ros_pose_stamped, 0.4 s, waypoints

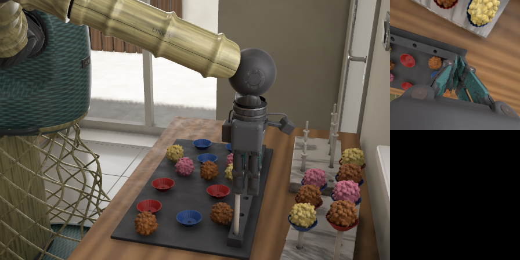R 775 -558 150, 0 1 -100, -3 -100 -1, 5. Base. Camera 841 -1386 627, -18 90 -40, 98 20 0
pose: {position: {x: 0.7746, y: -0.5581, z: 0.1499}, orientation: {x: -1.000, y: 0.016, z: 0.000, w: 0.004}}
gripper: {position: 0.0045}
base: {forward: 0.0000, left: 0.0000, turn_left: 0.000}

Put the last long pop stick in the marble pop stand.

pose: {position: {x: 0.7917, y: -0.5373, z: 0.2551}, orientation: {x: -1.000, y: 0.016, z: 0.000, w: 0.004}}
gripper: {position: 0.0000}
